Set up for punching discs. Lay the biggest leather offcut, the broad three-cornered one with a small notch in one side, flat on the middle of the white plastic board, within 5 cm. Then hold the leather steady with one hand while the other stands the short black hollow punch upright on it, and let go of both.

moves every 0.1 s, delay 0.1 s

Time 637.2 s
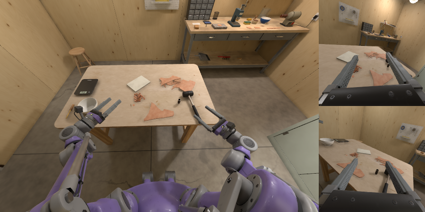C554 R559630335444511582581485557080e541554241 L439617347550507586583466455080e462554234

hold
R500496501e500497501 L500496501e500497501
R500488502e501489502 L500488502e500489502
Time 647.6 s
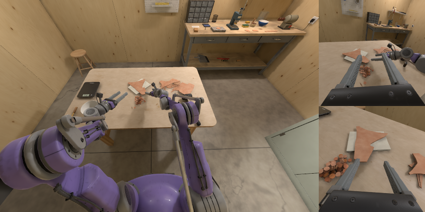C554 R479690432452556568582501557069e527599311 L438641383544522587589475461057e445559265

R545495472497506499500 L498529545496498505500
R545494472497506499497 L498529545496498506495
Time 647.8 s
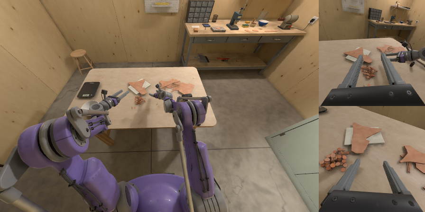C554 R489689425456557569584501554066e531592308 L438647393542526587590477463051e442563273

R546494471498506498500 L498529545496498506500
R545495471498506498497 L498529544496498506495
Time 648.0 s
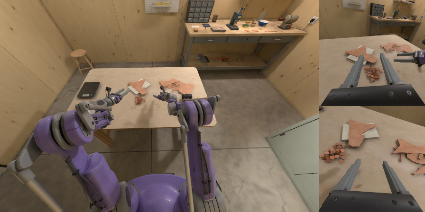C554 R499687419459559570587501550063e534586305 L437653403540530587592481465046e441568280

R545495471497506499500 L498529544496498506500
R545494472497507499497 L498529545496498506495
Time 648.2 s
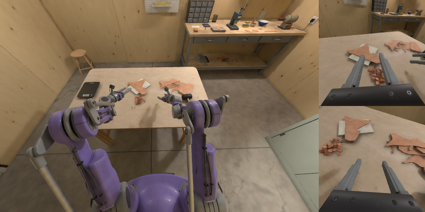C554 R508686413463560571589501546060e538581301 L437660413537534586593484466041e440573287

R545494472498507499500 L498529545497498506500
R545494471498506498497 L498529544497498506495
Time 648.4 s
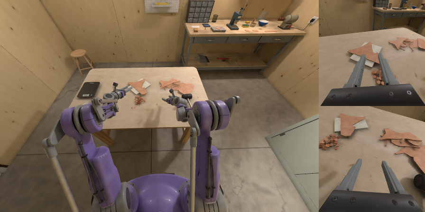C554 R518685406467562571591501541057e541577297 L437666422535538586594487468036e439579294

R546494471498506498500 L498529544496498506500
R545495472498506499497 L498528544496498505495
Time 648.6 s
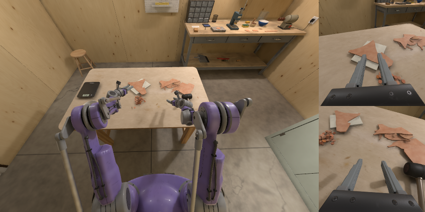C554 R528683400471563572593501537054e544573293 L436672432532541585595490469031e439586300

R544501476498506499500 L498528544496498505500
R540508482498506499500 L499528543497498505494
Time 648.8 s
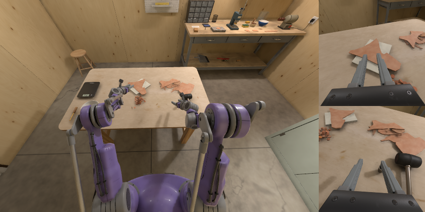C554 R538682394475564572595501533051e547570289 L436678442529545584595493471026e439593306

R524514494498504499500 L499525537497498505500
R509516505499502499500 L499521531498499504500
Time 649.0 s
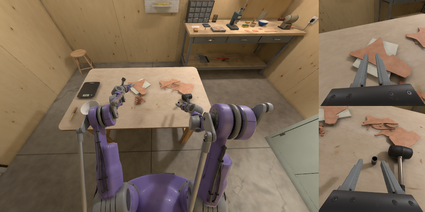C554 R546685390478565572596500529051e550569287 L436684451526548584596496472020e439603312

R501511506 L499520526499499503500
L499522522499499503500
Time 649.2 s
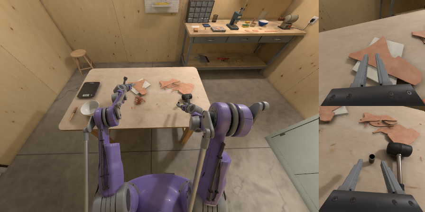C554 R547688392479566572596500528051e550572290 L436689457525550583596498472020e440611315

L500520516499499502500
L501518510
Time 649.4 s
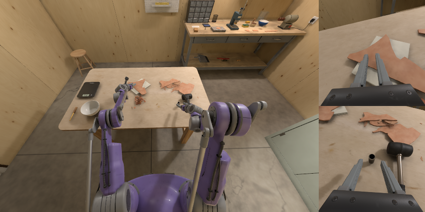C554 R546688392479566572596500528051e551572291 L436694462523552583596500473020e440619318

L501514505
L501509502
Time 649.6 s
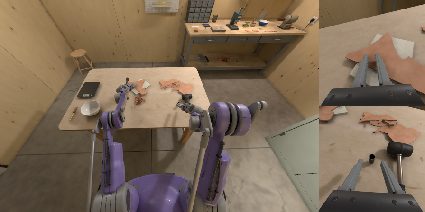C554 R546688392479566572596500528051e551572291 L436697464523552583596500473020e440625319

L500505500
hold
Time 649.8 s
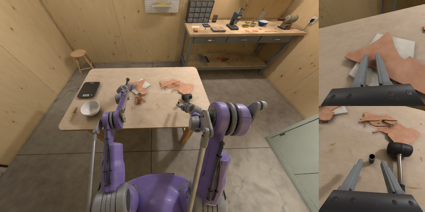C554 R546688392479566572596500528051e550572292 L436698464523551583596500474020e440626320

hold
hold
hold
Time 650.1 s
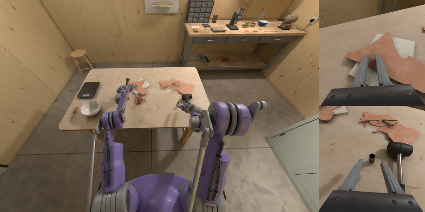C554 R546688392479566572596500528051e550572292 L436698464523551583596500474020e440626320

R500500502
R500500503
hold
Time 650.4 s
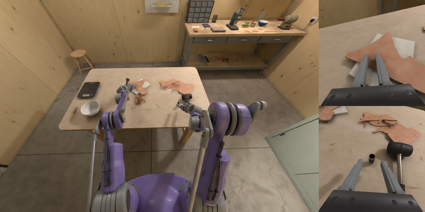C554 R546688392479566572596500528051e550572292 L436698464523551583596500474020e440626320

hold
hold
R497510508
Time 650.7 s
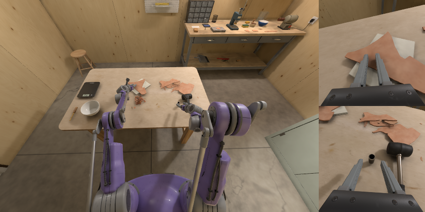C554 R546688393479566572596500528051e550572292 L436698464523551583596500474020e440626320

R495519514 L501504501
R495521517
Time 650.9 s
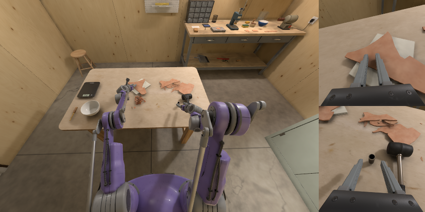C554 R546690394479566572596500528051e550574294 L436698464523551583596500474020e440627320

R495518517
R495516516
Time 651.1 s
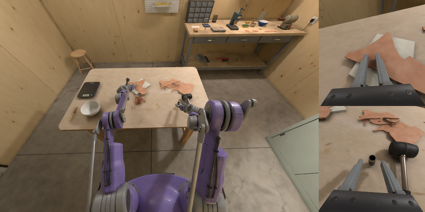C554 R545694397479566572596500528051e550578297 L436698464523551583596500474020e440626319

R496513513
R498507508
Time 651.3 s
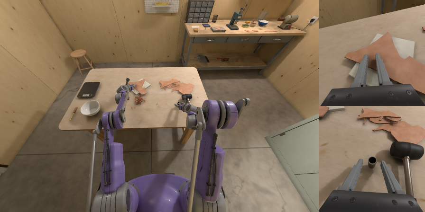C554 R544698400479566572596500528051e550581301 L436698464523551583596500474020e440626320

hold
hold
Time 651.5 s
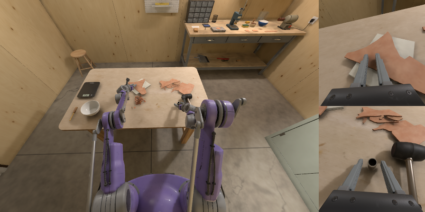C554 R543699402479566572596500528051e550583302 L436698464523551583596500474020e440626319

R499501501500500500460
R500501501500500500460
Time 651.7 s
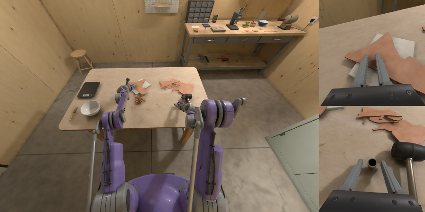C554 R543699402479566572596500528051e550583303 L436698464523551583596500474020e440626320

R500501501500500500460
R500500501499500500460
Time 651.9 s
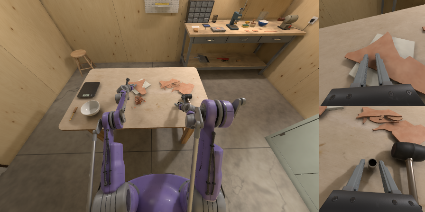C554 R543699402479566572596500528033e550583303 L436698464523551583596500474020e440626320

hold
R500501501500500500500
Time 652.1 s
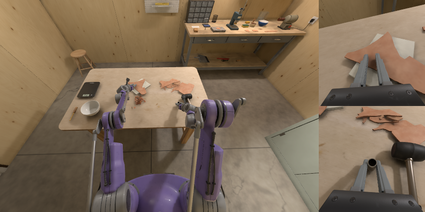C554 R543699402479566572596500528022e550583303 L436698464523551583596500474020e440626320

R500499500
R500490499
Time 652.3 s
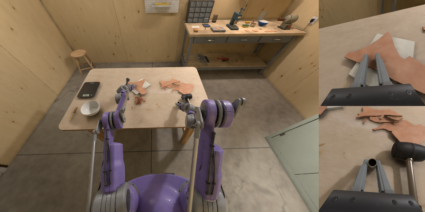C554 R543699402479566572596500528022e550583303 L436698464523551583596500474020e440626320

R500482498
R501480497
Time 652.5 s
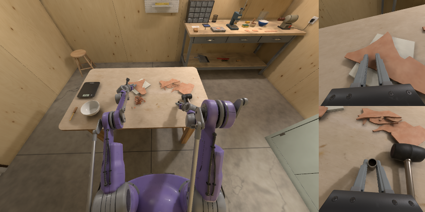C554 R543696402479566572596500528022e550582301 L436698464523551583596500474020e440626319

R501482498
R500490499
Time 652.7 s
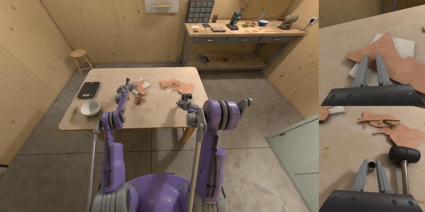C554 R544692401479566572596500528023e550578298 L436698464523551583596500474020e440626320

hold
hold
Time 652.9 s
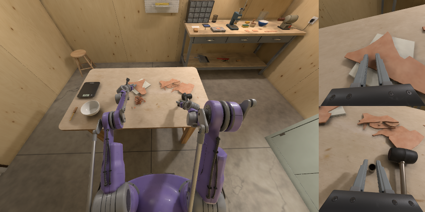C554 R544690401479566572596500528023e549576296 L436698464523551583596500474020e440627320

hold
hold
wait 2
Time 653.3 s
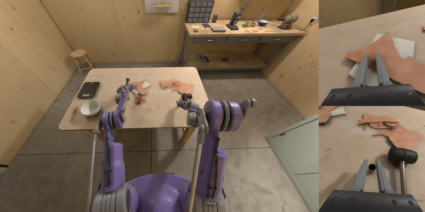C554 R544690401479566572596500528023e549576296 L436698464523551583596500474020e440626320

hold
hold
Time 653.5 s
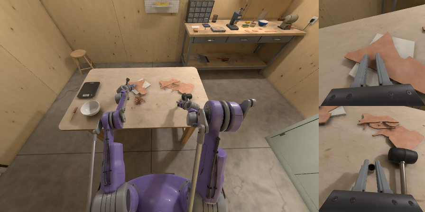C554 R544690401479566572596500528012e549576296 L436698464523551583596500474020e440626320

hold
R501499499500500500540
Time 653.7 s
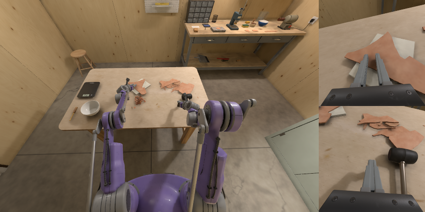C554 R544690401479566572596500528000e549576296 L436698464523551583596500474020e440626320

R501497498500500500540
R501496497500500500540
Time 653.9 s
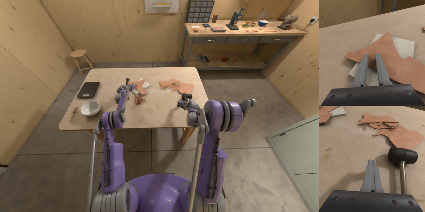C554 R544690401479566572596500528000e550576296 L436698464523551583596500474020e440626320

R501497496500500500540
R501499497500500500531
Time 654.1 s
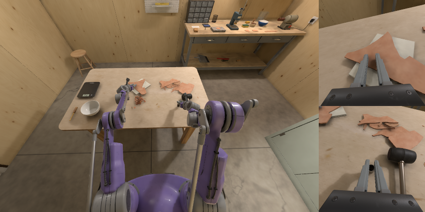C554 R544689400479566572596500528020e550575295 L436698464523551583596500474020e440626320

hold
hold
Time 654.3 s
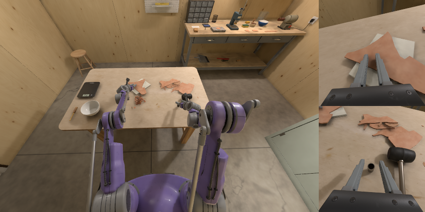C554 R544689399479566572596500528049e550575294 L436698464523551583596500474020e440626320

hold
R499509502
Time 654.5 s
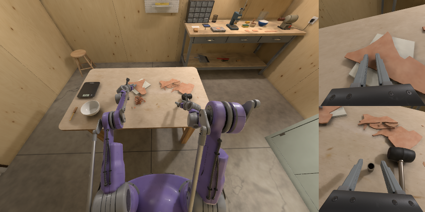C554 R544689399479566572596500528051e550575294 L436698464523551583596500474020e440626320

R499516503
R498519503
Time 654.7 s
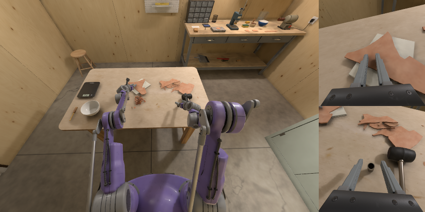C554 R544690399479566572596500528051e550575295 L436698464523551583596500474020e440626320

R498519502
R499517502
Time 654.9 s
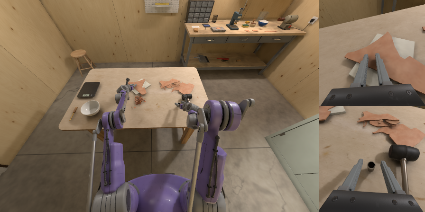C554 R544694399479566573596500528051e550578298 L436698464523551583596500474020e440626320

R499514501
R499508501
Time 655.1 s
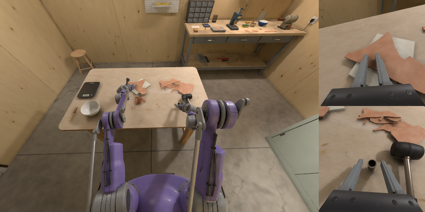C554 R544698400479565573596500528051e550581301 L436698464523551583596500474020e440626320

R500503501
hold
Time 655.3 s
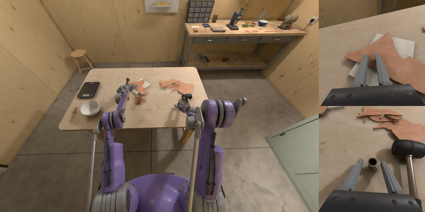C554 R544699400479565573596500528051e550582302 L436698464523551583596500474020e440626320

R500500500499500500460
R500500501499500500460
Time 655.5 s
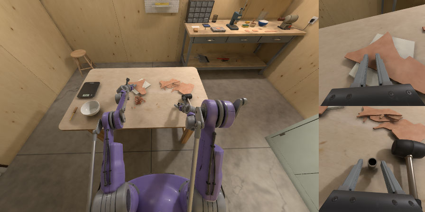C554 R544700400479566573596500528051e550582302 L436698464523551583596500474020e440626320

R500501501500500500460
R500501501500500500460
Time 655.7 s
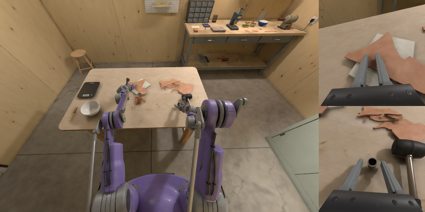C554 R544699400479566572596500528046e550582302 L436698464523551583596500474020e440626320

R500501501500500500468
hold
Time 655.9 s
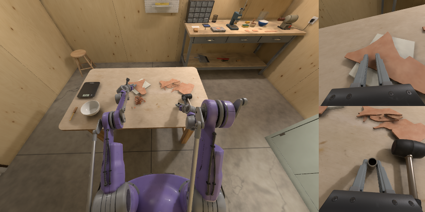C554 R544700400479566572596500528022e550582302 L436698464523551583596500474020e440626320

R499499500
R500491499
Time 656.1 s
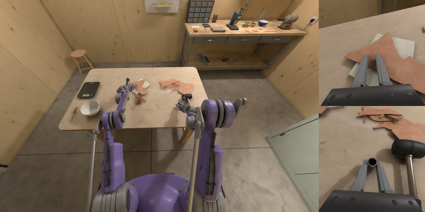C554 R544700400479566572596500528022e550582302 L436698464523551583596500474020e440626320

R501482498
R501479497
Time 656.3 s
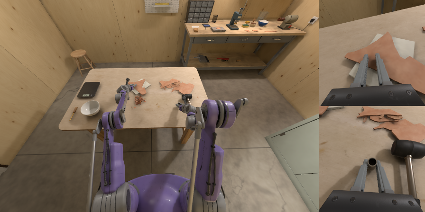C554 R544698399479566572596500528022e550581301 L436698464523551583596500474020e440626319

R500482498
R500490499
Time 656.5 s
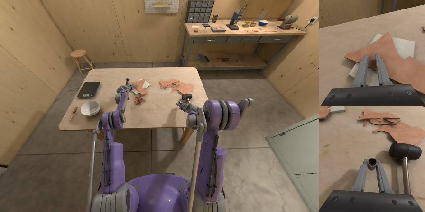C554 R544693399479566572596500528022e550577297 L436698464523551583596500474020e440626320

hold
R500500501
